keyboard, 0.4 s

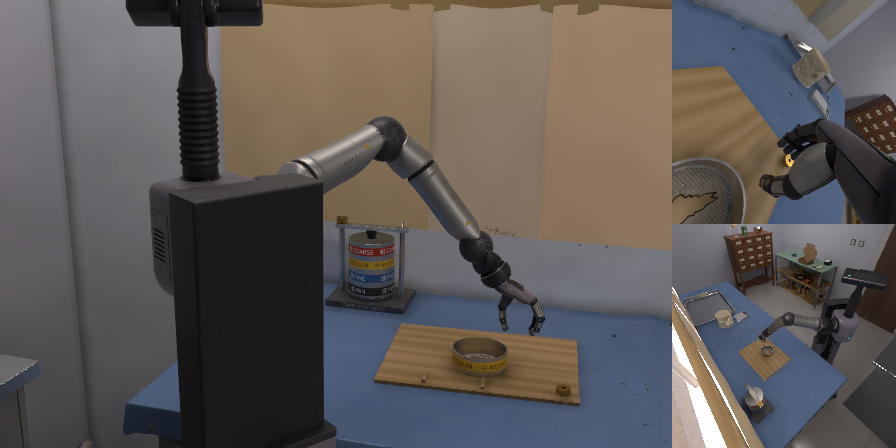R 384 683 1631, -1 100 0, 98 1 -18, 41, tips 12 13 104, 18 66 105, 3 66 105, -10 66 102. Base. Camera 800, 0 27 96, 100 0 0

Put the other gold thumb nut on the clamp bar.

> d11 f6 s15 e2
